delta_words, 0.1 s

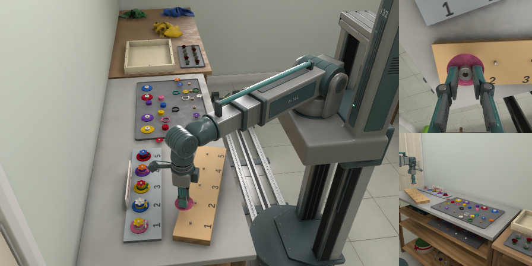R -52 825 768, 0 100 0, 17 0 98, 22. Base. Camera 944, 0 59 80, 100 0 0

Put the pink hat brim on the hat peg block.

R right 6 down 10 near 7 close 22
